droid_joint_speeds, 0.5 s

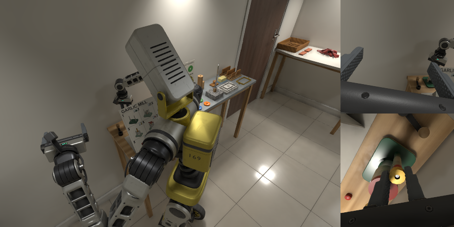R joints 96 40 -115 74 101 -72 103, 533 -272 135, 0 0 -100, 94 33 0, 25. L joints 19 31 27 143 -104 76 -6, 396 219 439, 79 -62 -7, -62 -78 -8, 110. Torso joints 478. Base. Camera -168 489 898, 33 -70 -63, -91 -41 -3

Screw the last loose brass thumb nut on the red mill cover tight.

[0.07, -0.03, -0.13, 0.00, 0.08, 0.06, 1.93, 0.89, -0.01, 0.00, 0.00, 0.00, 0.00, 0.00, 0.00, 0.00, 0.001, 0.000, 0.000, 0.000]
